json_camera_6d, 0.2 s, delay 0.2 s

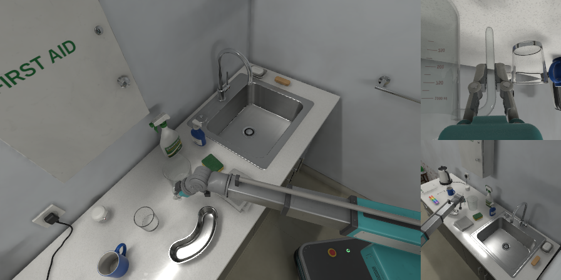R -141 226 931, -56 47 68, 0 83 -56, 9. Camera 1864, -10 -59 -80
{"arm": {"position": [-0.141, 0.226, 0.931], "rotation": [0.829, 0.312, 0.464, 0.003, 0.827, -0.562], "gripper": 0.009}}

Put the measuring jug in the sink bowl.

{"arm": {"position": [-0.142, 0.222, 0.925], "rotation": [0.829, 0.314, 0.463, 0.003, 0.825, -0.565], "gripper": 0.000}}
